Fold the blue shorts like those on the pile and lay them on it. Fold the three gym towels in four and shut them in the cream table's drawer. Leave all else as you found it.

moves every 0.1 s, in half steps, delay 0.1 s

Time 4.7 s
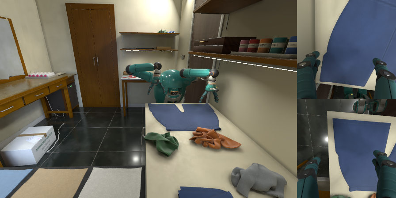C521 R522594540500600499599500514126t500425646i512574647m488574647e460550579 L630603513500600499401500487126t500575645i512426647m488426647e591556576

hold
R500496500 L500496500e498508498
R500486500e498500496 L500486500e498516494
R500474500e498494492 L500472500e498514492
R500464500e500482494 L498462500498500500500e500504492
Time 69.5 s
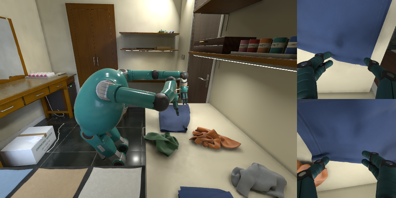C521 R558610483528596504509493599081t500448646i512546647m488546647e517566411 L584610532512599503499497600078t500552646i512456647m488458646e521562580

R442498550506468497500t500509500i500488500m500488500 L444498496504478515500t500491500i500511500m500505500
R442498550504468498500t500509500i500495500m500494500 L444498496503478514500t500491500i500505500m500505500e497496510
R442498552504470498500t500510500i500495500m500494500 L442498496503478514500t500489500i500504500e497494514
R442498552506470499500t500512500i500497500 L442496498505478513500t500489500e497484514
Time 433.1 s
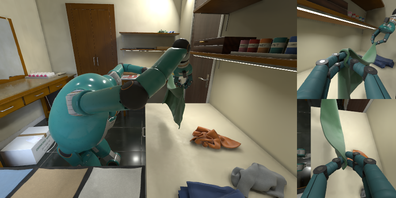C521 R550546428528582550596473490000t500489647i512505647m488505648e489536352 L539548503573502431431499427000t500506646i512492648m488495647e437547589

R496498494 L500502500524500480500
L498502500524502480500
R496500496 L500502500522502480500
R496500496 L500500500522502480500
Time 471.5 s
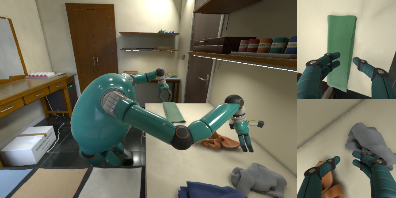C521 R621607379543589486446513417029t500476645i512522647m488522646e532580357 L541600514527596493404526494031t500525645i512477646m488477646e500569584

R506512496514532495500
R506510494514532495500
R506510494515532493500e501516508
R506510496515532493500e501518510
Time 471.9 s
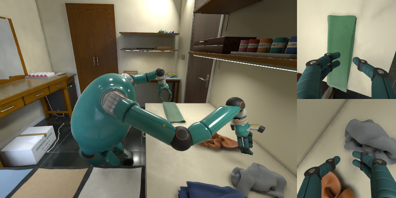C521 R622609378543589486428524435029t500476645i512522647m488522646e532582358 L541600514527596493404526494031t500525645i512477646m488477646e500569584

R506512496514532495500
R506510494514532495500
R506512494512532495500
R506512496512532495500
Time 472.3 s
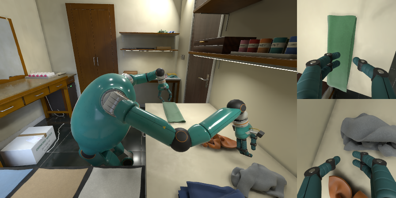C521 R624612377543589485416533457029t500476645i512522647m488522646e532585360 L541600514527596493404526494031t500525645i512477646m488477646e500569584

R506510496514532495500
R506510494515532493500
R506510494515532493500
R506512494514532495500
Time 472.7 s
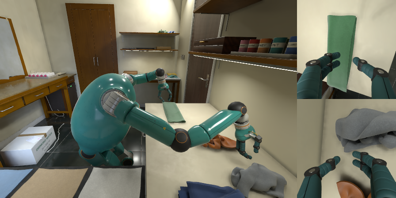C521 R625614376543589485410540483029t500476645i512522647m488522646e533587362 L541600514527596493404526494031t500525645i512477646m488477646e500569584

R506512496514532495500e502500504
R506512496514532495500e502498502
R506510494514532495500
R504508496510524495500
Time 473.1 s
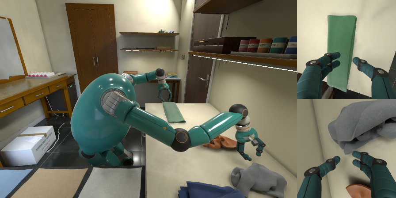C521 R626617374542589484411544510029t500476645i512522647m488522646e533587363 L541600514527596493404526494031t500525645i512477646m488477646e500569584

R502502500504512496500
hold
R500500500
hold
R504506498
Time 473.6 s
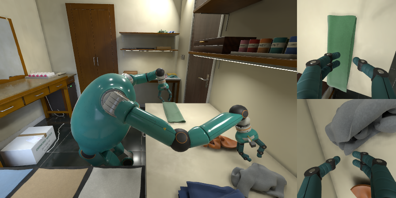C521 R627618374543589483413545519029t500476645i512522647m488522646e533588364 L541600514527596493404526494031t500525645i512477646m488477646e500569584

R508514495
R511522493
R513524491
R513524491
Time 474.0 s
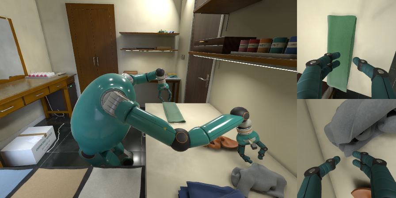C521 R628620373543589483413545519029t500476645i512522647m488522646e533588365 L541600514527596493404526494031t500525645i512477646m488477646e500569584

R513522493
R513522493
R513524493
R508520495i500501500
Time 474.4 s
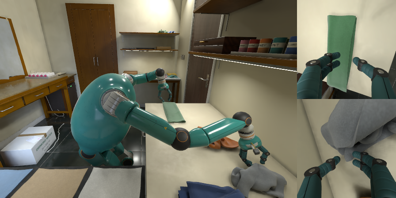C521 R631625372543589484413545519029t500476645i512522647m488522646e534588367 L541600514527596493404526494031t500525645i512477646m488477646e500569584

R504508496
hold
hold
R500504500t500503500i500497500m500497500
R500506500t500504500i500496500m500496500
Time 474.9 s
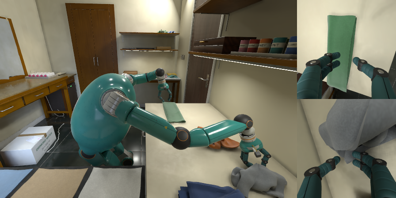C521 R632628371543589484413545519029t500476645i512522646m488522646e535588368 L541600514527596493404526494031t500525645i512477646m488477646e500569584

R502506500m500496500
Rt500504501i500497501m500496501
R502502500t500504500i500497501m500496500
Rt500504500i500497501m500495500
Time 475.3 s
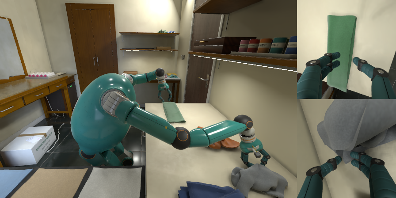C521 R633628371543589483413545519020t500480645i512517646m488518646e535589368 L541600514527596493404526494031t500525645i512477646m488477646e500569584

R500502500t500505500i500496501m500494500
Rt500505500i500496500m500495500
Rt500505500i500495500m500495500
Rt500505500i500495500m500495500
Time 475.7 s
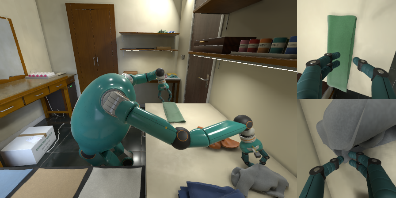C521 R632629371543589483413545519010t500485645i512512647m488513647e535589368 L541600514527596493404526494031t500525645i512477646m488477646e500569584

Rt500505500m500495500
Rt500505500i500495500m500495500
Rt500505500i500495500m500494500
Rt500505500i500495500m500494500
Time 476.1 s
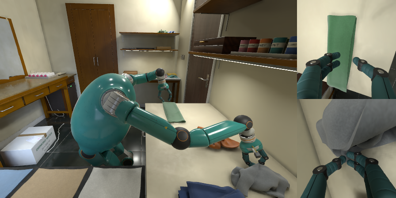C521 R633629371543589483413545519001t500490646i512508647m488508647e535589368 L541600514527596493404526494031t500525645i512477646m488477646e500569584

Rt500506500i500494500m500494500
Rt500507499i500493499
Rt500514493i500488494m500491495
Rt500525485i500478489m500482490
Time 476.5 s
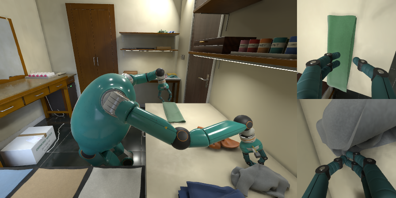C521 R633629371543589483413545519000t500493648i512507649m488502648e535589368 L541600514527596493404526494031t500525645i512477646m488477646e500569584

Rt500532478i500472484m500477486
hold
Rt500526483
Rt500522485i500484490
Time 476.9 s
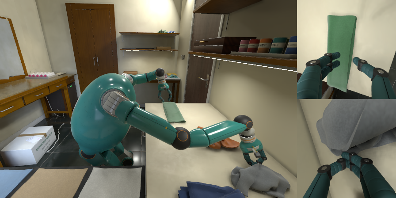C521 R633629371543589483413545519000t500502643i512496644m488497645e535589368 L541600514527596493404526494031t500525645i512477646m488477646e500569584

R498496502
R494486504
R492476503
R492474505
R492474505
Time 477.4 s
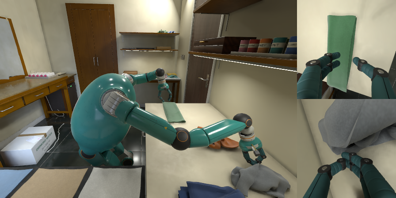C521 R631626371543589483413545519000t500502643i512496644m488497645e534588367 L541600514527596493404526494031t500525645i512477646m488477646e500569584

R492476505
R492476505
R492476505t500493503i500508503m500506502
R494480506m500507502
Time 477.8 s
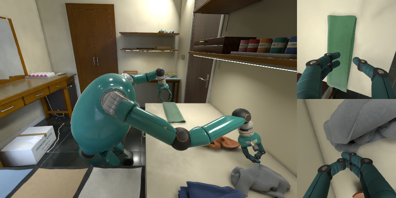C521 R630620373543589483413546519000t500502643i512496644m488497645e534587365 L541600514527596493404526494031t500525645i512477646m488477646e500569584

hold
hold
Rt500494502i500506502m500505502
hold
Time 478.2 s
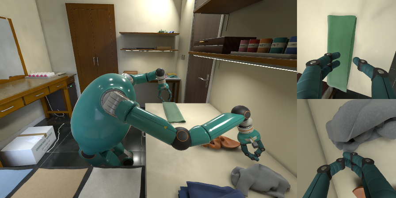C521 R629618373543589483413545519000t500500643i512499645m488501645e534586365 L541600514527596493404526494031t500525645i512477646m488477646e500569584

Rt500493502i500506502
Rt500493502
hold
Rt500494501
Ri500507502
Rm500505501
Rt500495501i500507502
R500500500500498502500
R498498502494486504500t500488502i500513504m500512503
R496496504486474505500t500477503i500524505m500522504
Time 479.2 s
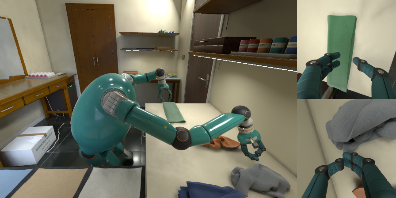C521 R629618373542589484413545518000t500499641i512499644m488500644e534586365 L541600514527596493404526494031t500525645i512477646m488477646e500569584

R496496504481470507500t500471504i500530505m500526504
R496496506483468507500t500477502i500525502m500522501
R496494506483468507500t500489501i500512500m500512500
R496494504481468507500t500497500i500504499m500505499
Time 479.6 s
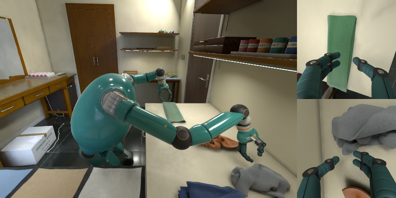C521 R628617374542589482409541490037t500472644i512527648m488525648e534585364 L541600514527596493404526494031t500525645i512477646m488477646e500569584

R496494506483470507500i500500499
R496496506483470509500t500501500i500499499m500499499
R496496504483468509500t500502501m500499500
R496496504483468507500i500499500m500499500
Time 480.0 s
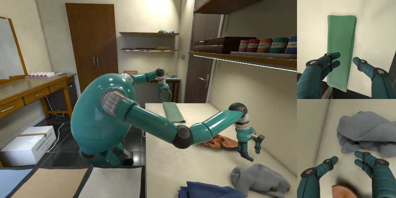C521 R627616375541589480413533464040t500471645i512528647m488527647e534583363 L541600514527596493404526494031t500525645i512477646m488477646e500569584

R496496504483468507500i500499500m500499500e498500496
R496496506481468507500t500501500
R496496506481470507500i500499500
R496494504483470507500t500501500i500499500m500499500
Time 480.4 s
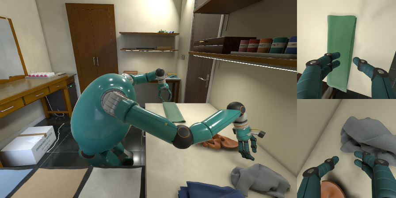C521 R626615376542588478423522440037t500472645i512527647m488527647e534582362 L541600514527596493404526494031t500525645i512477646m488477646e501570584

R494496504483468507500
R494496506483468507500
R496496506483468507500
R496496504483468507500
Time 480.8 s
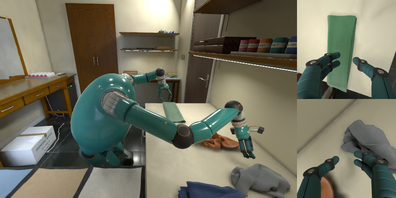C521 R625614377543587477436511424036t500473645i512526647m488526647e533581360 L541600514527596493404526494031t500525645i512477646m488477646e501570584

R496496504483470507500
R496496504483470509500
R496498504481470509500
R498502504481470509500
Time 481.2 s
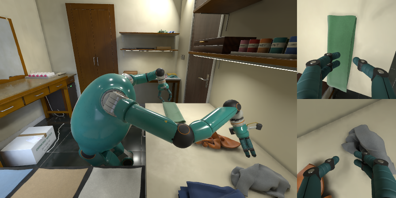C521 R624613378543587475459495409036t500473645i512526647m488526647e533579359 L541600514527596493404526494031t500525645i512477646m488477646e501570584

R498502506481470509500
R498502504481472509500
R496502504479472510500
R498502504479472510500
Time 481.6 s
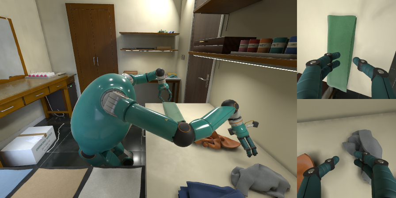C521 R623614379543586472480479404036t500473645i512526647m488526647e533577359 L541600514527596493404526494031t500525645i512477646m488477646e501570584

R498502504481470509500
R498502504481470509500
R496504504481472509500
R496504504481472509500
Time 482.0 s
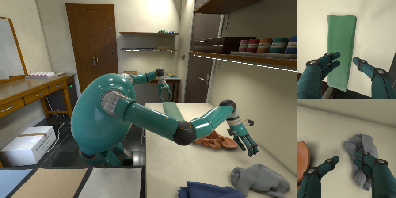C521 R623614380544585469501466406036t500473645i512526647m488526647e534576359 L541600514527596493404526494031t500525645i512477646m488477646e501570584

R498502502481472511500
R498502504481472511500
R498502506481472509500
R496502504479470508500
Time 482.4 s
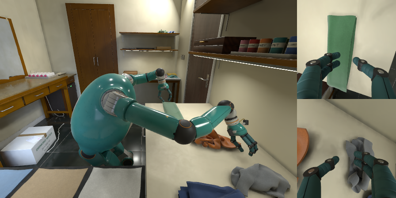C521 R622615381545583466526452416036t500473645i512526647m488526647e534574359 L541600514527596493404526494031t500525645i512477646m488477646e501570584

R496502504479470508500
R496504502481472509500
R498504502481472511500e498502500
R498502504481472511500
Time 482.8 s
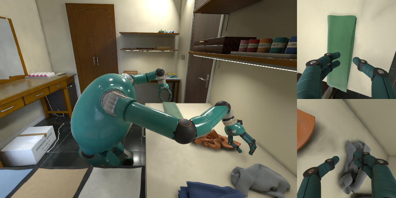C521 R621615381547581464544444430036t500473645i512526647m488526647e533573358 L541600514527596493404526494031t500525645i512477646m488477646e501570584

R496504504481472509500
R496504502481474509500
R498502502490484505500
R500500502498494502500
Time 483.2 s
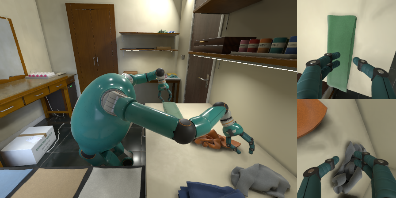C521 R621616382549579462562438452036t500473645i512526647m488526647e533573357 L541601514527596493404526494031t500525645i512477646m488477646e500569584

hold
hold
R489494489508504505500t500492500i500508500m500508500
R478490476515508511500t500488500i500512500m500512500
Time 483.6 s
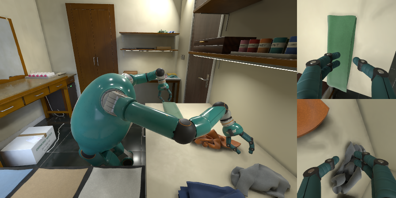C521 R621616382549579463563438452036t500473645i512526647m488526647e533572357 L541600514527596493404526494031t500525645i512477646m488477646e500569584

R474488470517510513500t500489500
R474490470517510513500
R474490470517510513500
R474490472519510513500
